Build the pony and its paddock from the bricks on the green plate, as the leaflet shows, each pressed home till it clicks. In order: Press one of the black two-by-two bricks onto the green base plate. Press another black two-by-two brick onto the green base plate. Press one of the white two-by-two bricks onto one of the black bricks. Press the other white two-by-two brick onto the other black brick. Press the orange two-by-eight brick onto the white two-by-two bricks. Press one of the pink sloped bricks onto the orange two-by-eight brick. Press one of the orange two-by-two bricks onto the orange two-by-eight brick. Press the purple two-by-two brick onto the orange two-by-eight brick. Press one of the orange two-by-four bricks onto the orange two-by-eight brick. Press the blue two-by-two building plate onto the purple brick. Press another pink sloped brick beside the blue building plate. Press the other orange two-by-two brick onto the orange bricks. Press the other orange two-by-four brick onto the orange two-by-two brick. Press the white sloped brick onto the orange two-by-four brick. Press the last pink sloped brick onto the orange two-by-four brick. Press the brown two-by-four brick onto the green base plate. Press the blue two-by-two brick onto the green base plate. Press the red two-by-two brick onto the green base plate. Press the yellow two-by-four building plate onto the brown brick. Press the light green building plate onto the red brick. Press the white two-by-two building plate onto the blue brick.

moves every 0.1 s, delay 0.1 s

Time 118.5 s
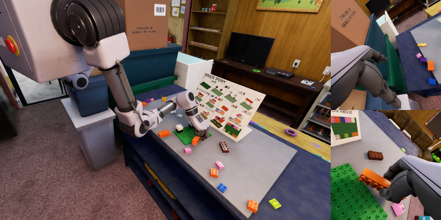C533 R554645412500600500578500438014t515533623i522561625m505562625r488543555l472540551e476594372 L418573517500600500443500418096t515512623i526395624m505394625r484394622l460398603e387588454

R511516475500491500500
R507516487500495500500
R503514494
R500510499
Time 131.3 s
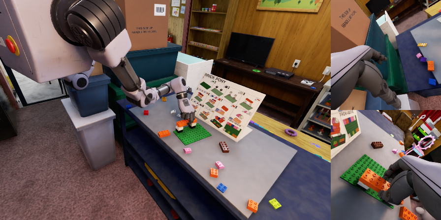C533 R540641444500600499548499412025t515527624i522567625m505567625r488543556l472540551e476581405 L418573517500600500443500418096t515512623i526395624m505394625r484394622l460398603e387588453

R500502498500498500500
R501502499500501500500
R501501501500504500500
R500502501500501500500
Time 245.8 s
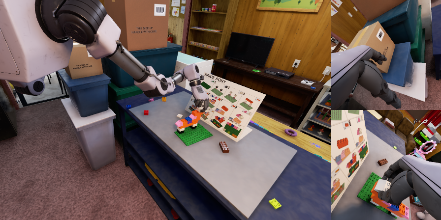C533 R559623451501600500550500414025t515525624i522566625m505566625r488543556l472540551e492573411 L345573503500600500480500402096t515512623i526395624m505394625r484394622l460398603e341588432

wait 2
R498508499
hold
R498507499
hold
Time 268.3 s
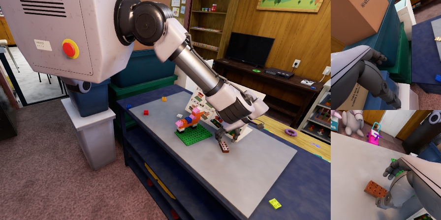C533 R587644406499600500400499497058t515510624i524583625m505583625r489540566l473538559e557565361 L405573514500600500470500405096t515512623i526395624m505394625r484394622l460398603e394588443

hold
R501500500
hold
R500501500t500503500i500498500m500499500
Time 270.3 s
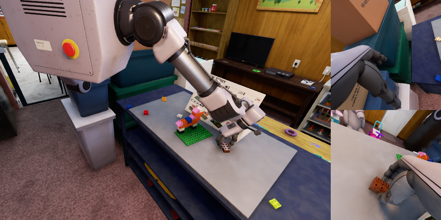C533 R588653406500600500400500497027t515523624i522565625m505565625r489540565l473538559e553571369 L405573514500600500470500405096t515512623i526395624m505394625r484394622l460398603e394588443

Rt504535486i498481493m500485493r500500497l500500498
Rt504536486i498479493m500483493r500500497l500500498
R499500501l500500498
R499496502500501500500r500500497l500500498
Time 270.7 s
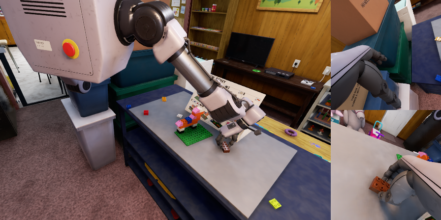C533 R588653406500600500400500498025t514525624i522565626m505565625r489540561l473538555e553571369 L405573514500600500470500405096t515512623i526395624m505394625r484394622l460398603e394588443

R498492503501503500500
R496491506500508500500m500483492r500501497l500501498
R493493509500512500500
R491495513500516500500
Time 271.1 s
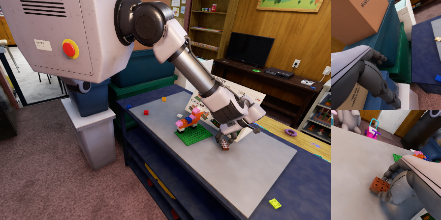C533 R586650408500600500400500505025t514524624i522564626m505565625r488541558l473538553e554569365 L405573514500600500470500405096t515512623i526395624m505394625r484394622l460398603e394588443

R490496515500518500500t506536486r500501499l500501498
R490497516501519500500
R489497516501520500500
R489497515501520500500r500501499l500501500
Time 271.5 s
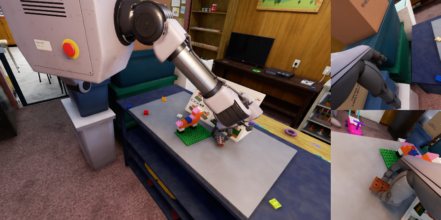C533 R582648414501600500405501531025t514524624i522564626m505565625r488542557l472539551e555567359 L405573514500600500470500405096t515512623i526395624m505394625r484394622l460398603e394588443

R489497516500520500500
R490497516500519500500
R489497516501519500500
R490497515501519500500
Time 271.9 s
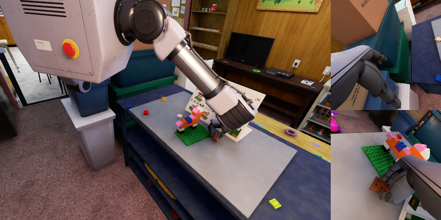C533 R577647421501600499418501557025t514524624i522564626m505565625r488543556l472540551e555565353 L405573514500600500470500405096t515512623i526395624m505394625r484394622l460398603e394588443

R490497515501519500500
R489497516501519500500
R489498515501519500500
R490500513500517500500
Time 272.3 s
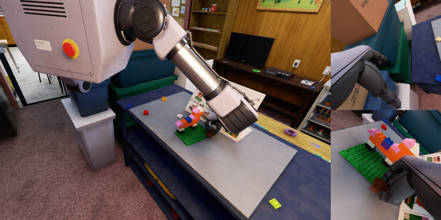C533 R573646428501600500437501578025t514524624i522564626m505565625r488543556l472540551e554564347 L405573514500600500470500405096t515512623i526395624m505394625r484394622l460398603e394588443

R493502510500513500500
R496505508501508500500
R497507504501505500500
R499505501
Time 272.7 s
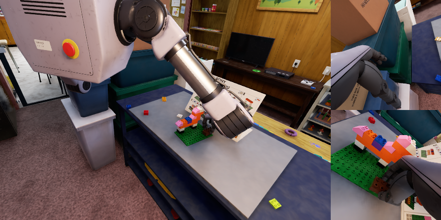C533 R570647431500600500451500587025t514524624i522564626m505565625r488543556l472540551e551567345 L405573514500600500470500405096t515512623i526395624m505394625r484394622l460398603e394588443

R499502500
hold
R500500500
R501501500
R502504499499500502500
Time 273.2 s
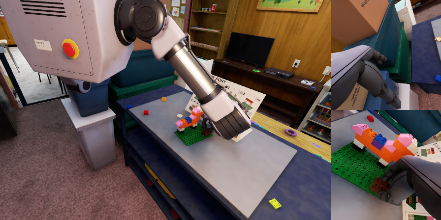C533 R569648432501600500452500588025t514524624i522564626m505565625r488543556l472540551e550568345 L405573514500600500470500405096t515512623i526395624m505394625r484394622l460398603e394588443

R502506500499500505500
R502505500
R501504500
R500503500
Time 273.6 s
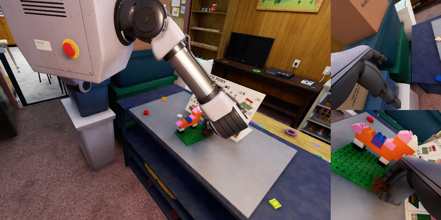C533 R570650432496600500452499588025t514524624i522564626m505565625r488543556l472540551e549569348 L405573514500600500470500405096t515512623i526395624m505394625r484394622l460398603e394588443

R499501501
R498502500
R498502499
R499502498
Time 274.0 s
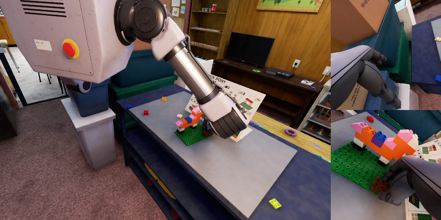C533 R570650432496600499452499588025t514524624i522564626m505565625r488543556l472540551e549570348 L405573514500600500470500405096t515512623i526395624m505394625r484394622l460398603e394588443

R500502498
R501502499
R500502500
R499502500i498479492m500484494
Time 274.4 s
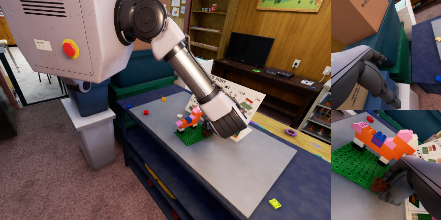C533 R570650432496600500452498588025t515524624i522564626m505565625r488543556l472540551e549569348 L405573514500600500470500405096t515512623i526395624m505394625r484394622l460398603e394588443

R498503500
R498505499
R498507497
R498510497
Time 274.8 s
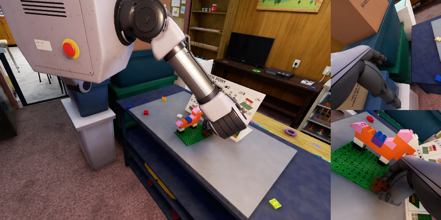C533 R570650432496600500452499588025t515524624i522564626m505565625r488543556l472540551e549570348 L405573514500600500470500405096t515512623i526395624m505394625r484394622l460398603e394588443

R498512497
R498514496t504536486i498480493m500484493
R497515495
R497514495
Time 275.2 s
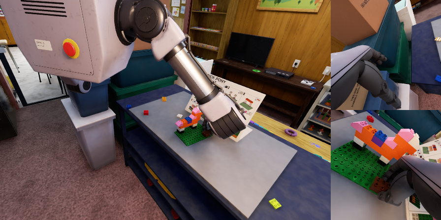C533 R570651432496600500452498588025t514524624i522563626m505564624r488543556l472540551e548570348 L406573514500600500470500405096t515512623i526395624m505394625r484394622l460398603e394588443

hold
R498513495
hold
R498512496t503529491i499485495m500489496
R499506497t501510498i500495499m500496499
R500501499499500500500t500499500i500501500m500500501
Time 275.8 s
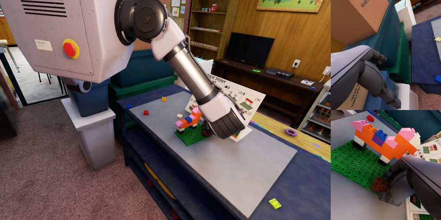C533 R570651432497600500452498588026t514523624i522564626m505564624r488543556l472540551e548571348 L406573514500600500470500405096t515512623i526395624m505394625r484394622l460398603e394589443

R500500500m500500499
Rm500500499
Rt500500499i500501500m500501500
Rt500498500i500503500m500502500
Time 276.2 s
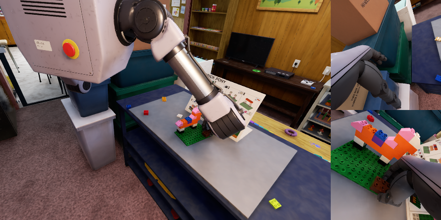C533 R570651432497600499452499588030t514521624i522565626m505566624r488543556l472540551e548571349 L405573514500600500470500405096t515512623i526395624m505394625r484394622l460398603e394589443

R501498500500499498500t500495500i501509500m500507501r500499503l500499502
R501496500500498496500t501496501m500508501r500498506l500499504
Rt501500500m500505501r500497507l500499504
Rr500499506l500499505
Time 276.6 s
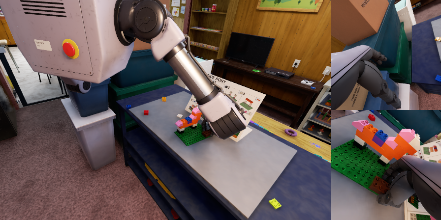C533 R571650432500600499450501587042t515517624i523574626m505573625r489541560l473539554e549570348 L405573514500600500470500405096t515512623i526395624m505394625r484394622l460398603e394588443

Rt500503500r500500504
Ri500499500l500499503
Rt500502500i500497500m500498500r500500502l500499502
Rt500505500i499494500m500495500r500500501
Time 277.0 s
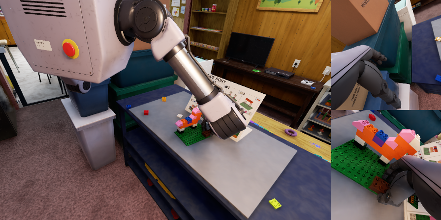C533 R571650432500600499450501587039t515520624i523574626m505574625r489540565l473538559e549570348 L405573514500600500470500405096t515512623i526395624m505394625r484394622l460398603e394588443

Rt500505500i499494500m500495500
Rt500505500i499493500m500495500
Rt500504500i499493500m500495500
Rt500501500i500497499m500499500
